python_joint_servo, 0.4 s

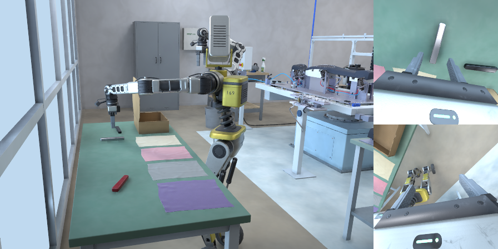R joints 2 122 40 111 -42 110 -138, 268 -302 431, 0 0 -100, 0 -100 0, 110. L joints 88 37 -99 55 95 -81 58, 575 315 96, -1 0 -100, 64 -77 0, 60. Torso joints 454. Base. Camera -593 1847 580, 40 -88 -25, -91 -41 2
right.servo_j([0.030, 2.130, 0.701, 1.937, -0.732, 1.919, -2.415])
right.gripper.move(0.110)
left.servo_j([1.543, 0.645, -1.730, 0.968, 1.656, -1.420, 1.011])
left.gripper.move(0.060)
torso.move(0.454)
base.move(0.000, 0.000, 0.000)

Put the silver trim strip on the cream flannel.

right.servo_j([0.028, 2.131, 0.701, 1.936, -0.732, 1.919, -2.416])
left.servo_j([1.527, 0.643, -1.729, 0.962, 1.648, -1.399, 1.009])
left.gripper.move(0.045)
